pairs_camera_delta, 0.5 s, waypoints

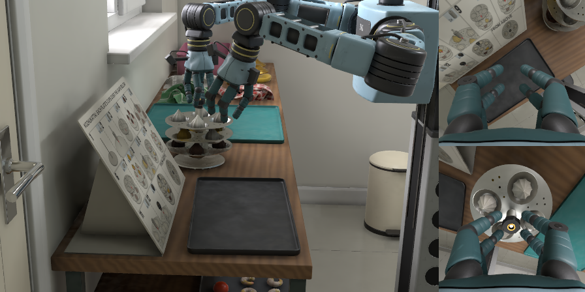R -54 -125 1697, -1 95 30, -37 -28 89, 29, tips 19 -23 131, 19 23 131, -19 23 131, -19 -23 131. L 12 -77 1394, -28 83 48, 61 -23 75, 26, tips 19 21 131, 19 -21 131, -19 -21 131, -19 21 131. Base. Camera 564, 1 -95 -30

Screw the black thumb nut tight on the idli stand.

R: position x=+8 y=-51 z=-10 grip=+40 thumb thumb_x=+0 thumb_y=-20 thumb_z=+0 index index_x=+0 index_y=+20 index_z=+0 middle middle_x=+0 middle_y=+20 middle_z=+0 ring ring_x=+0 ring_y=-20 ring_z=+0 | L: position x=+0 y=+0 z=+0 rotation rx=-0.1 ry=+0.0 rz=+0.0 grip=-1 index index_x=+0 index_y=+0 index_z=+0 middle middle_x=+0 middle_y=+0 middle_z=+0 ring ring_x=+0 ring_y=+0 ring_z=+0 | base forward=+0 left=+0 turn_left=+0.0
